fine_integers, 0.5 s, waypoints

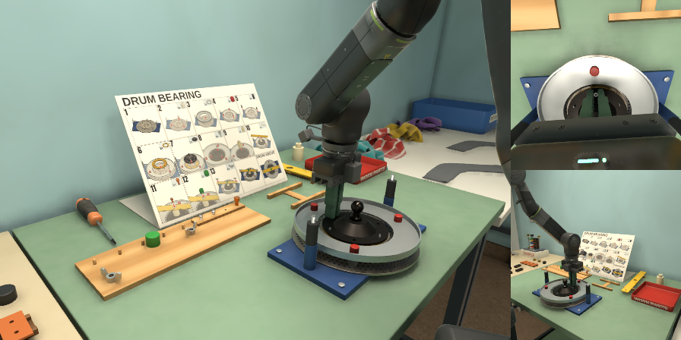R 340 -353 904, 0 1 -100, -46 -89 -1, 7. Base. Camera 320 348 1239, 24 -91 -34, -96 -27 2
33961,-35301,90393,-30469,7395,-9,730,0,0,0

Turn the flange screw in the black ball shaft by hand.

33841,-35280,90343,-30623,7176,18,2230,6,-5,0
